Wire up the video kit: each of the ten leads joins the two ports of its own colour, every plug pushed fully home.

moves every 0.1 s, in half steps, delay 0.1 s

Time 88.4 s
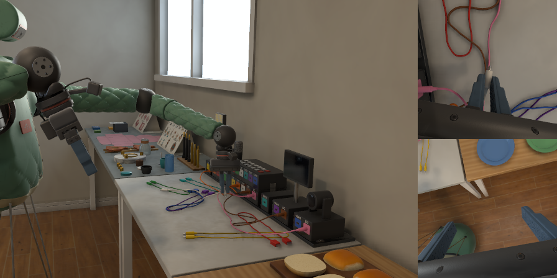C510 R439551462539591515536500407110e318540386 L519617635503598480401500483011e427537729

L504494552484416491500e452504546
L502498551485418489500
L501496553487416488500
L503498554489414487500
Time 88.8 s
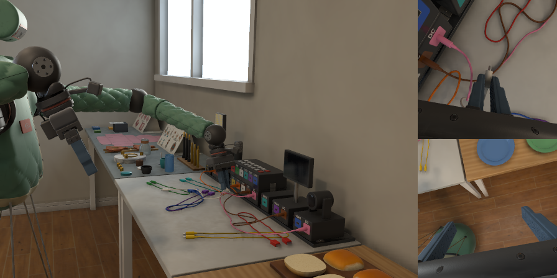C510 R439551462539591515536500407110e318539386 L521617646524594477429501429011e416537739

L503500554491416486500
L503500554495416484500e478510516
L503502554497416483500e491512506
L506504554498418482500e504518495
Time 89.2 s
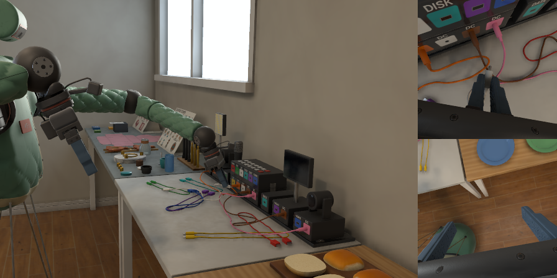C510 R439551462539591515536500407110e318539386 L521617658544590493483501401011e408539746

L513516554500424483500e511528488
L521530550502436487500e522532479
L526534536502462494500
L525530520501486498500
